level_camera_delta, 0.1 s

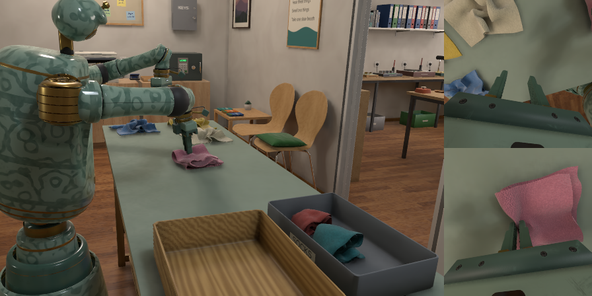R -118 428 1457, 12 99 11, 53 3 -85, 8. L -248 299 1681, 0 100 0, -28 0 -96, 44. Base. Camera 469, 1 28 96, 100 -2 0

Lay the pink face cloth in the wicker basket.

R502481490499501500497 L500500500500500500501 B500500500
